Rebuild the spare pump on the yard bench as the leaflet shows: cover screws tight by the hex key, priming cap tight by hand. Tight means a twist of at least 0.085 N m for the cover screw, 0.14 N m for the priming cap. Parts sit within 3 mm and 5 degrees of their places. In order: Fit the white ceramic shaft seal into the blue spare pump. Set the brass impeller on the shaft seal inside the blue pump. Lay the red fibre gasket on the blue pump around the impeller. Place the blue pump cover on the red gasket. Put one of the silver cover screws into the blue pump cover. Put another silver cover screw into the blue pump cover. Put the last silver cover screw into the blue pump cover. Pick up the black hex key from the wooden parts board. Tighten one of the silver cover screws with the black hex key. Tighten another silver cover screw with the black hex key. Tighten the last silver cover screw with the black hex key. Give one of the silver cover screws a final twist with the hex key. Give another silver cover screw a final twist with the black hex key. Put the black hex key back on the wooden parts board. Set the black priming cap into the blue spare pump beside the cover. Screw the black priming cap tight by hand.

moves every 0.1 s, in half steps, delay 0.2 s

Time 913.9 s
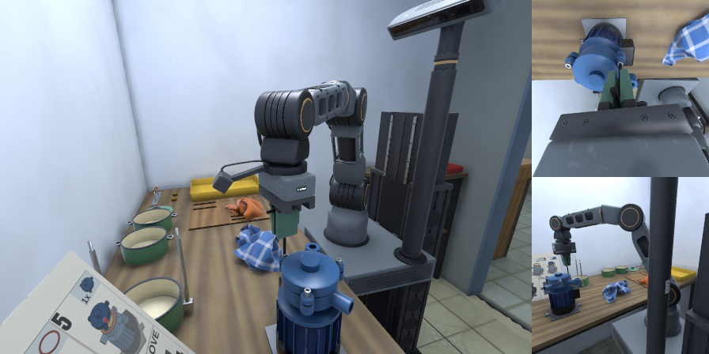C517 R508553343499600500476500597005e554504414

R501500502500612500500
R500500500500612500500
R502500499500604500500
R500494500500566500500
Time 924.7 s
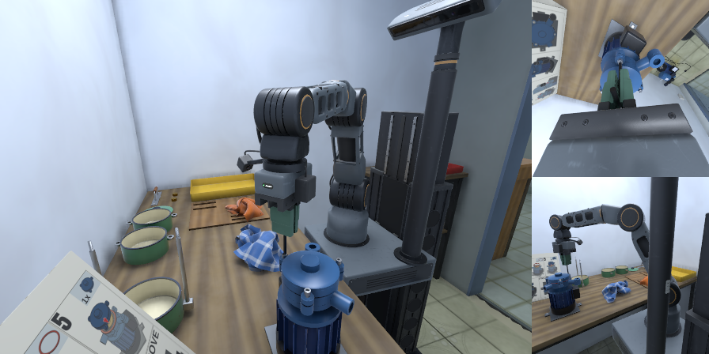C517 R508552343500600500539500592005e553504414

R500500500500388500500
R500500500500388500500
R500498500500388500500
R500500500500388500500
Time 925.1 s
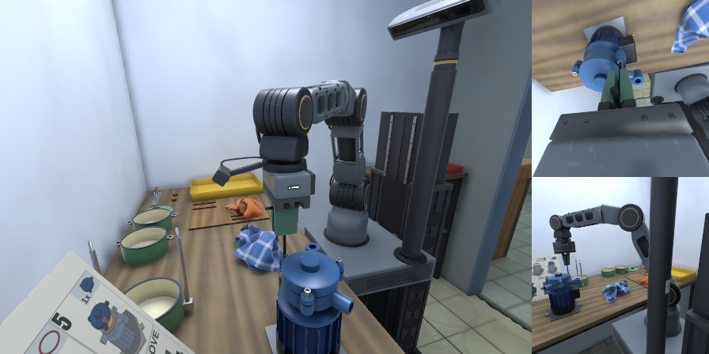C517 R508552343500600500459500591005e553504414

R500500500500390500500
R500500500500390500500
R500500500500388500500
R500500500500388500500
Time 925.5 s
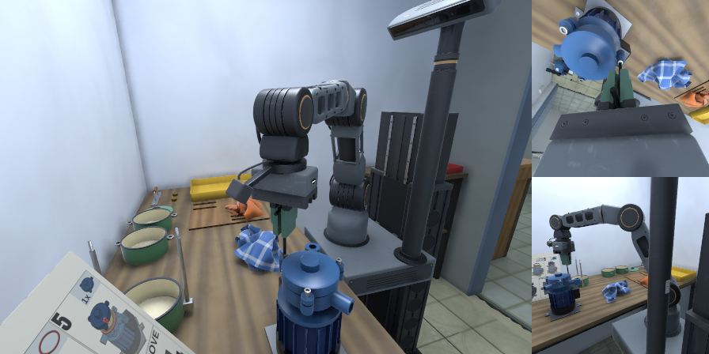C517 R508552343500600500405500531005e553504414

R500500500500388500500
R500500500500390500500
R500500500500394500500
R500498500500420500500
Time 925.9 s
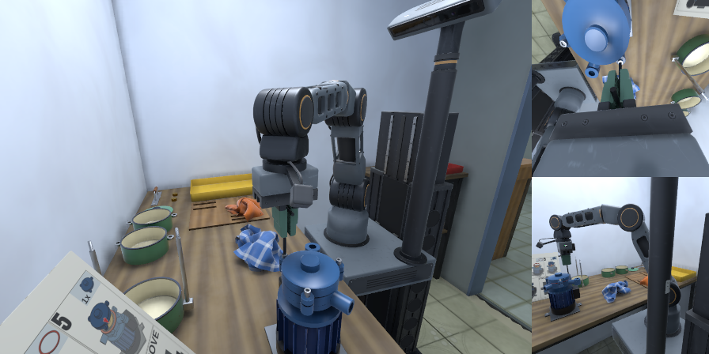C517 R508552343500600500413500451005e553504414

R500500500500450500500
R500506500500476500500
R500512500
hold
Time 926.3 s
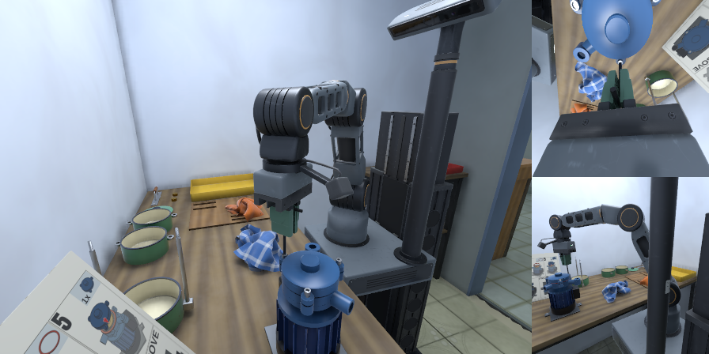C517 R508553343500600500441500419005e553504414

R500504500
hold
hold
R500502500500544500500
R498500501500588500500
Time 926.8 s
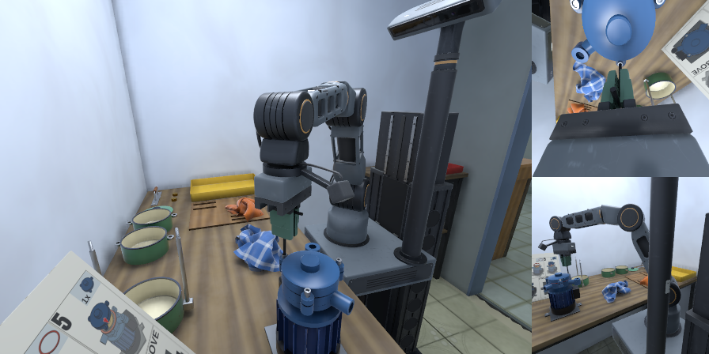C517 R508554343500600500441500419005e553504414

R498500501500604500500
R498500501500606500500
R498500501500606500500
R498500501500606500500
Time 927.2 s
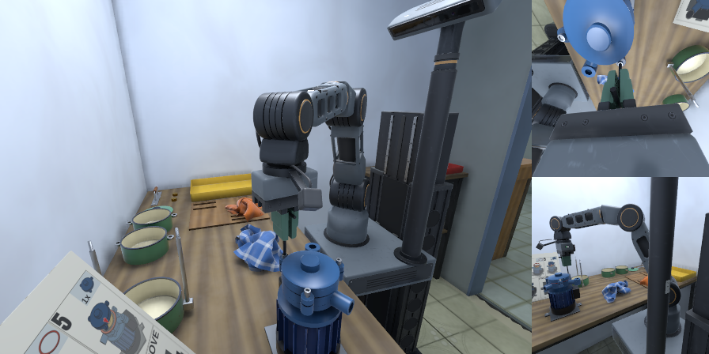C517 R508554343500600500403500476005e553504414

R500500500501604502500
R500500500501606502500
R498500501500606500500
R498500501500606500500
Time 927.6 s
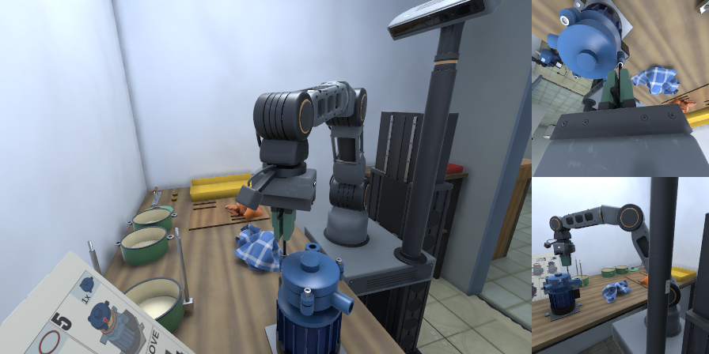C517 R508554343499600500415500552005e553504414

R498500501500604500500
R498500501501604502500
R501500502500606500500
R501500502500606500500
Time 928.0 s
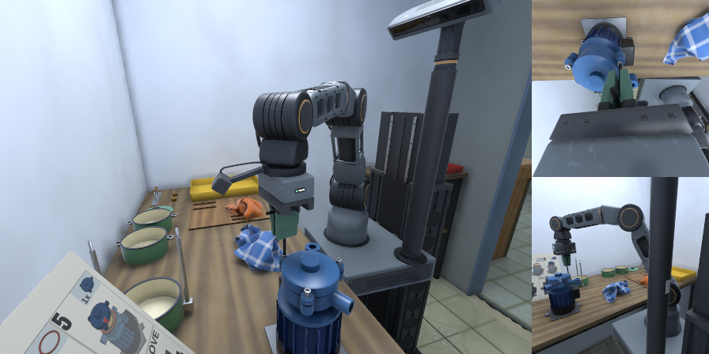C517 R508554343500600500476500597005e553504414

R501500502500606500500
R500500500501606502500
R500500500501604502500
R498498501500598500500
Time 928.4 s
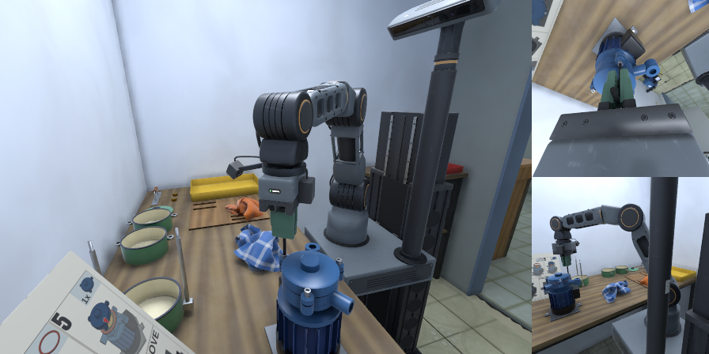C517 R508554343500600500552500585005e554504414

R499490503500562500500
R502478499500520500500
R504474484500488500500
R511484463500470500500
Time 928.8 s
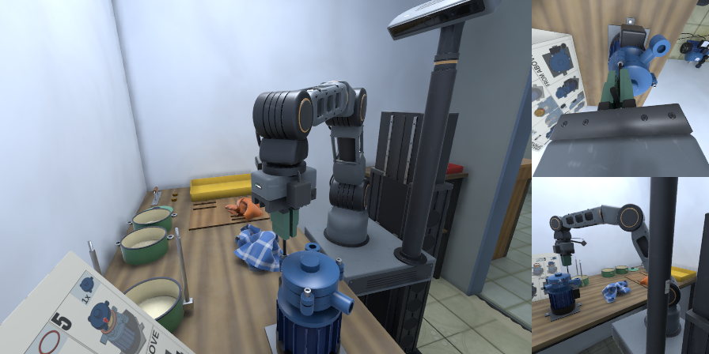C517 R508551343500600500585500553005e554504414

R519494438500462500500
R524496423500460500500
R525502420500460500500
R522508431500462500500
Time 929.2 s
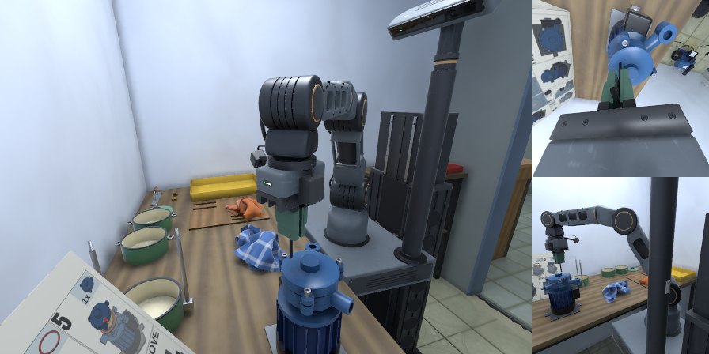C517 R511549331500600500569500572005e551509404

R514508457500462500500
R507508480500458500500
R501504495499436498500
R499500498499412498500
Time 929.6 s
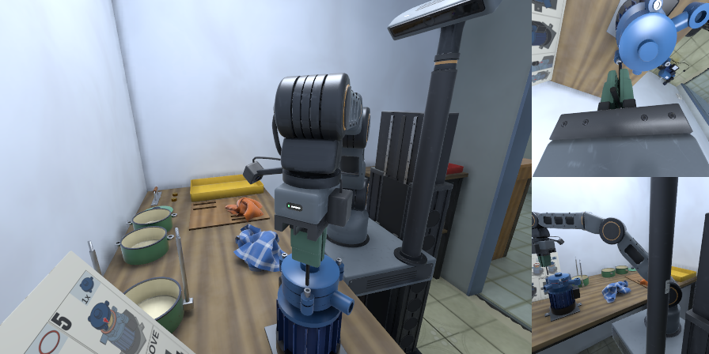C517 R514551321500600501545500589005e550515396

R498500501499400498500
R500500500500398500500
R500500500500398500500
R500500500500398500500
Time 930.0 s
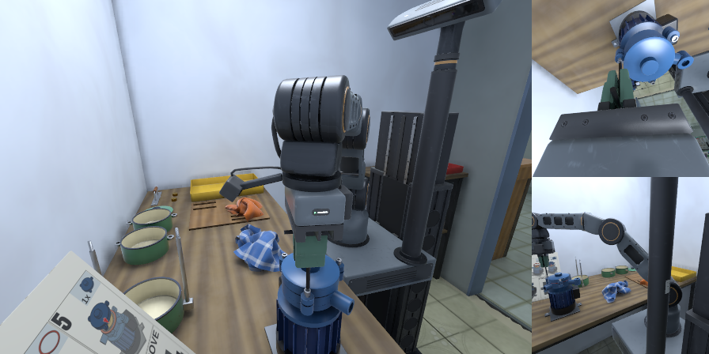C517 R514551320500600500476500597005e550516395

R500500500500400500500
R500498500500400500500
R500500500500398500500
R500500500500398500500
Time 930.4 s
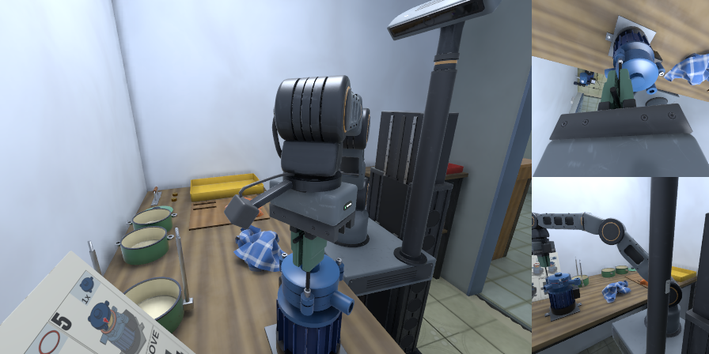C517 R514551320500600500416500554005e550516395

R500500500500398500500
R500500500500398500500
R501500502500398500500
R501498502500398500500
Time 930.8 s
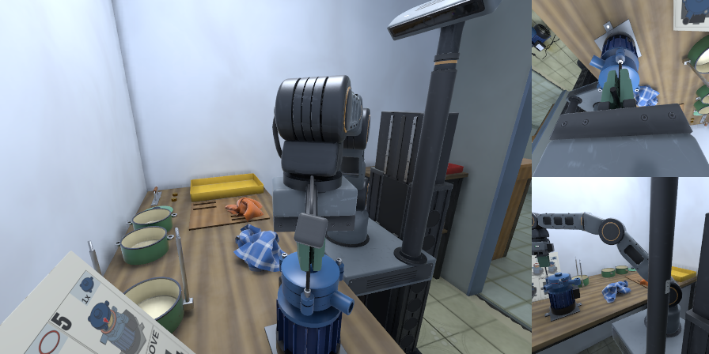C517 R514551320500600500402500481005e550516395

R500498500500398500500
R500500500500404500500
R500500500500440500500
R500500500500478500500
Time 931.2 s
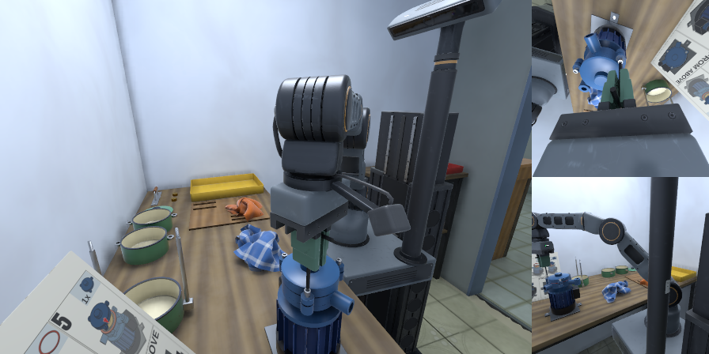C517 R514551320500600500440500420005e550515396

R500500500
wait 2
R500502500
R500504500
R500508500
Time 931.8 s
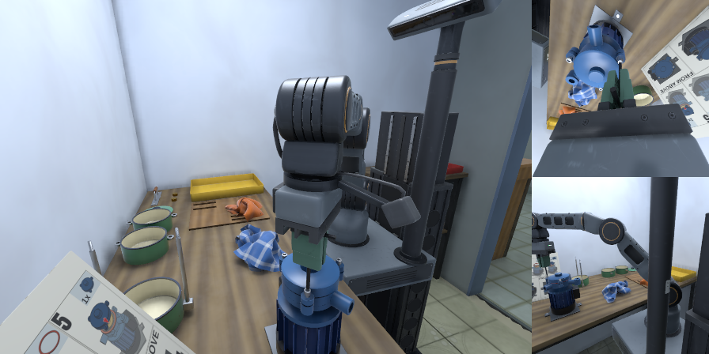C517 R514551320500600500448500414005e550515396

R500512500500498500500
hold
hold
hold
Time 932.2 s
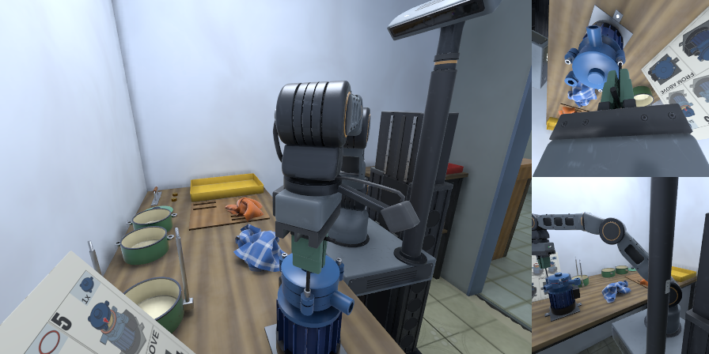C517 R514552320499600500449499414005e550515396

R500502500500546500500
R500500500500592500500
R500500500500612500500
R500500500500612500500
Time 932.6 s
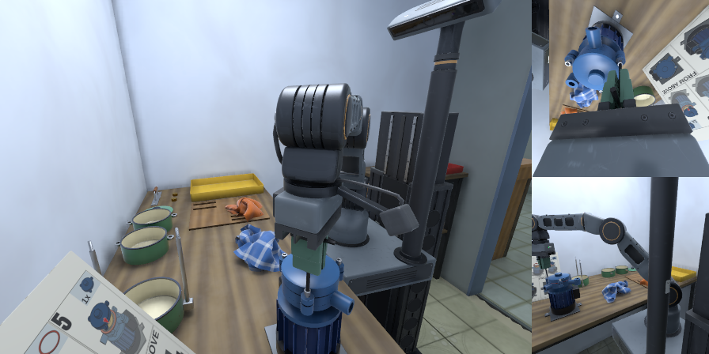C517 R514553320499600500431499427005e550515396

R500500500500612500500
R500500500499610498500
R500500500499610498500
R500500500500612500500
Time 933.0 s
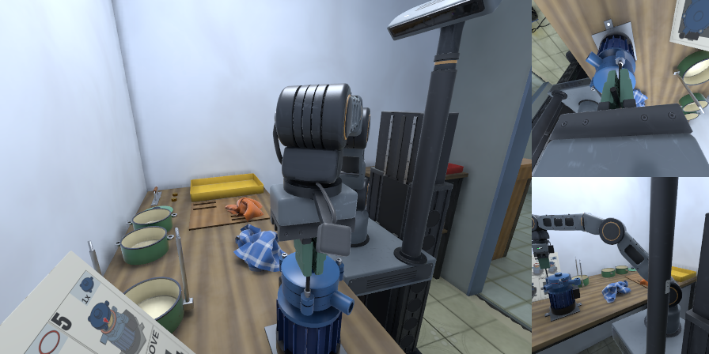C517 R514553320499600500400499502005e550515396

R500500500500612500500
R500500500500612500500
R500500500500610500500
R500500500500610500500
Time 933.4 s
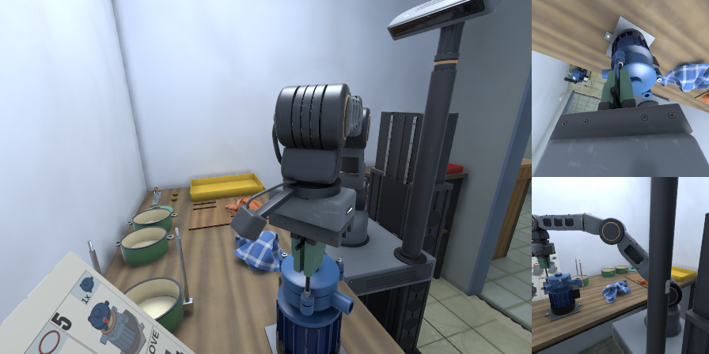C517 R514553320500600500434500575005e550515396

R500500500500612500500
R500500500500612500500
R500500500500612500500
R501500502500612500500
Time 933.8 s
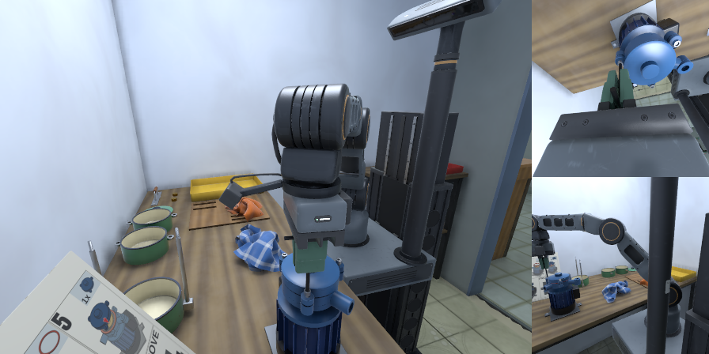C517 R514553320500600500511500599005e550515396

R501500502500612500500
R501500502500612500500
R500500500500612500500
R502500499500604500500
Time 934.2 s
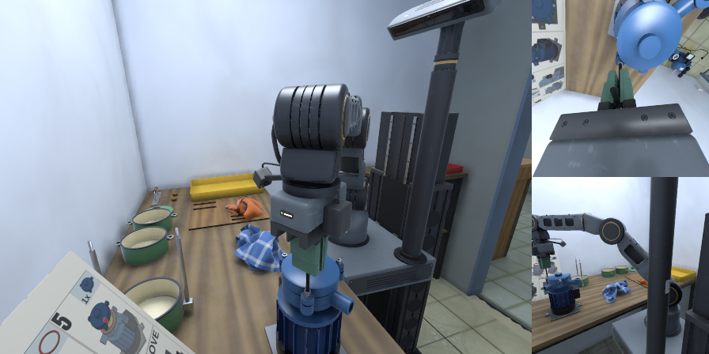C517 R514553320500600500581500559005e550515396

R502494499500564500500
R500490500500516500500
R500490500500458500500
R500496500500412500500
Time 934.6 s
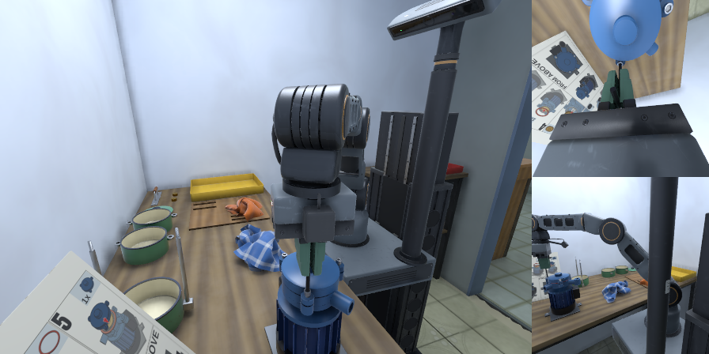C517 R514552320500600500600500503005e550515396

R500498500500394500500
R500498500499390498500
R500500500499390498500
R498502501500388500500
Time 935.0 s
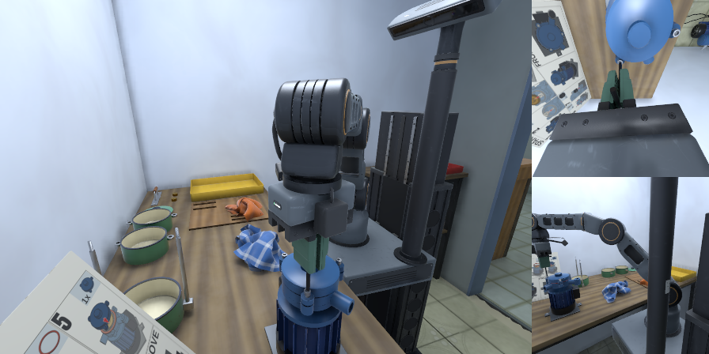C517 R514551320500600500579500561005e550515395

R498500501500388500500
R500498500500390500500
R500500500500390500500
R500500500500388500500
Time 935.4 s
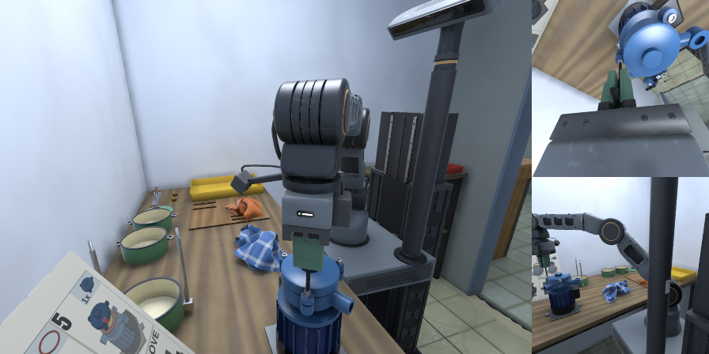C517 R514552320500600500508500600005e550516395

R500500500500388500500
R500500500500388500500
R500500500500388500500
R500498500500388500500
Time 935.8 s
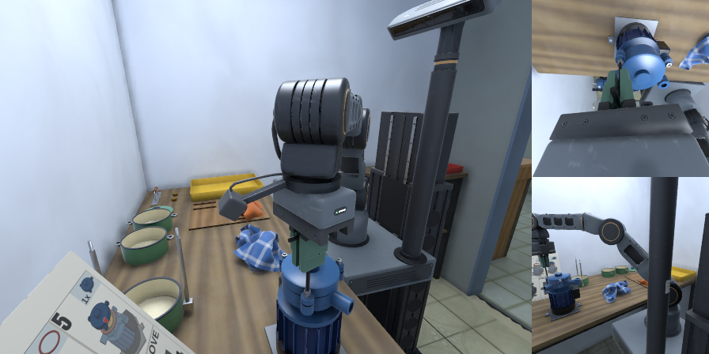C517 R514552320500600500432500573005e550516395

R500498500500388500500
R500500500500388500500
R500500500502388499500
R501500502502388499500
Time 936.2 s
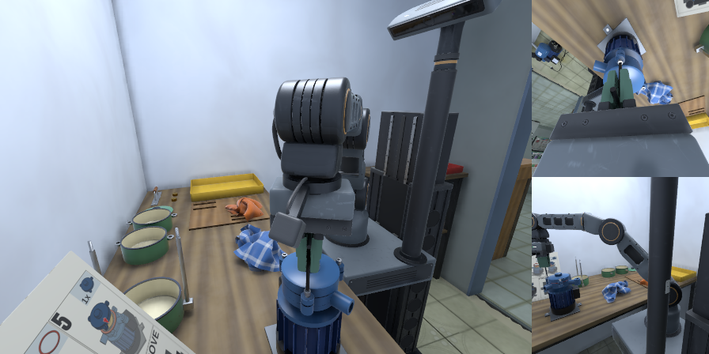C517 R514552320500600500401500488005e550516395

R503500501499388498500
R500500500499394498500
R500500500500420500500
R500502500500452500500
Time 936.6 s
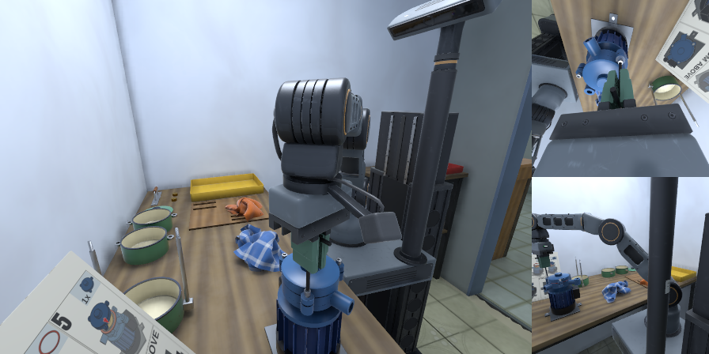C517 R515552320500600500433500425005e550516395

R501506502500476500500
R500510500
hold
R500504500
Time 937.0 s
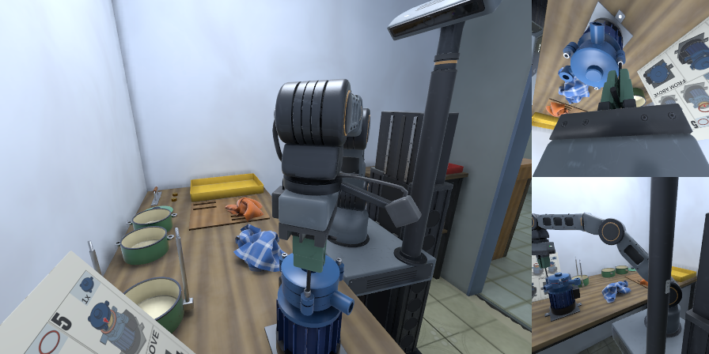C517 R514552320500600500461500408005e550515395

hold
hold
R500500500500546500500
R500500500500592500500
R500500500500610500500
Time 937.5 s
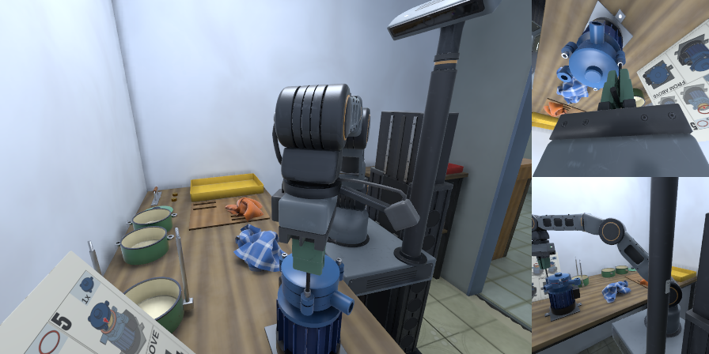C517 R514553320500600500457500410005e550515395

R500500500500610500500
R500500500500612500500
R500500500500612500500
R500500500500610500500
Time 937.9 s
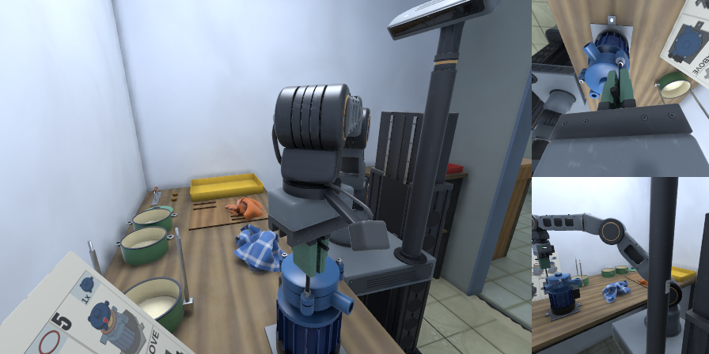C517 R514553320500600500405500469005e550515396

R500500500500610500500
R500500500500612500500
R500500500500612500500
R500500500500610500500
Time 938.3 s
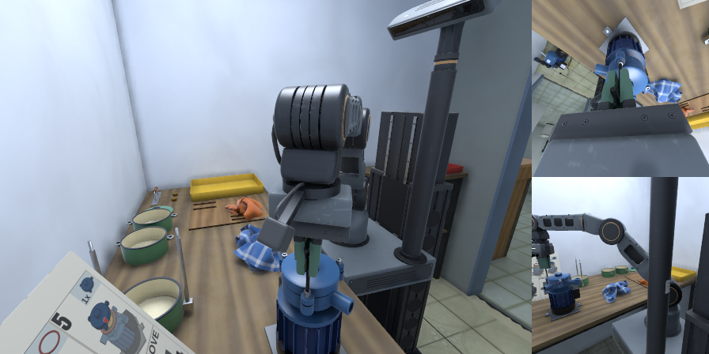C517 R514553320500600500413500549005e550515396

R500500500500612500500
R500500500500612500500
R501500502500612500500
R501500502500612500500
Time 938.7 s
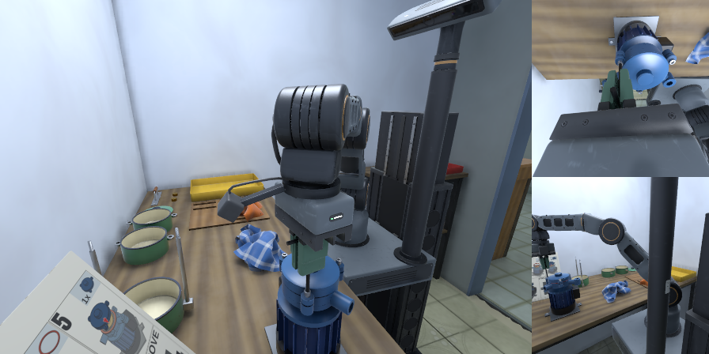C517 R514553320500600500477500597005e550515396

R500500500500612500500
R500500500500612500500
R500500500500612500500
R500500500500612500500
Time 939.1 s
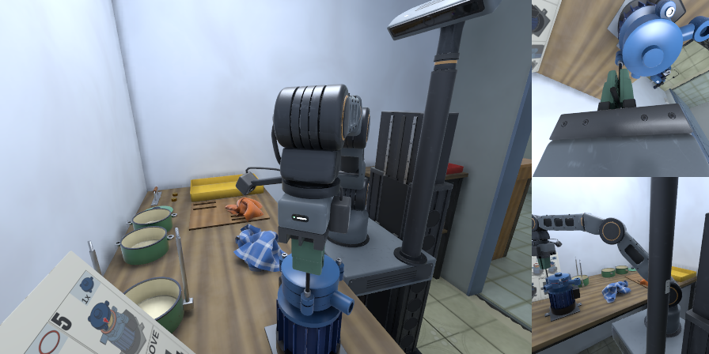C517 R514553320500600500557500582005e550515396

R502500499500604500500
R502494499500564500500
R500490500500516500500
R500488500500458500500
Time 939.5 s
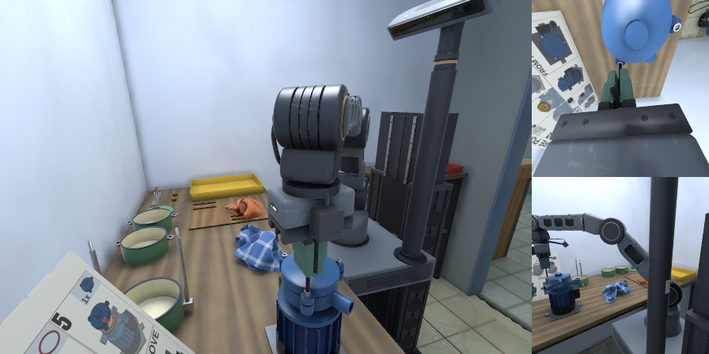C517 R514553320500600500598500519005e550515396

R500496500500412500500
R500500500500392500500
R500500500500390500500
R500498500499388498500
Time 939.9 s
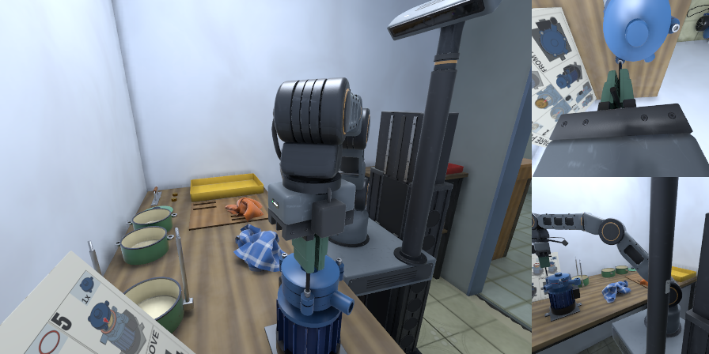C517 R514552320500600500583500555005e550516395

R500500500499388498500
R498500501500390500500
R498500501500388500500
R500500500500388500500
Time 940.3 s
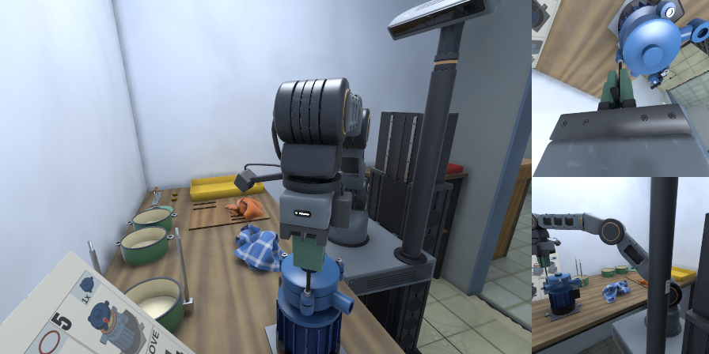C517 R514552320500600500515500599005e550516395

R500500500500390500500
R500498500500390500500
R500500500500388500500
R500500500500388500500
